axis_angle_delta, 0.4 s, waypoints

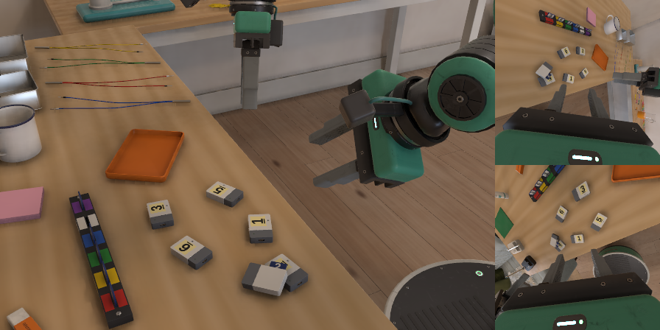R 631 -60 192, 14 34 -93, -23 -90 -36, 54. L 599 138 203, 39 -62 -69, -19 -78 60, 44. Camera 839 613 545, -24 -80 -56, -96 30 0

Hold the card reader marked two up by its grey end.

right position: 0.8 5.4 -2.9; rotation: 0.04 -0.53 0.85 17.9; gripper: 6.4
left position: -1.9 1.5 3.1; rotation: -0.80 0.19 0.56 16.1; gripper: 5.1
